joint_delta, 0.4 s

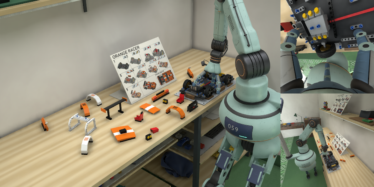R joints 125 37 131 46 31 58, -175 -315 61, 27 -7 -96, -66 71 -23, 142, tips 0 -84 145, 71 39 146, -71 41 146. Torso joints 261. Base. Camera 1341 630 928, -63 -63 -45, -68 73 -5

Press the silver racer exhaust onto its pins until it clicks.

R490519486465497543500t500503501i500503500m500500500 B500500500
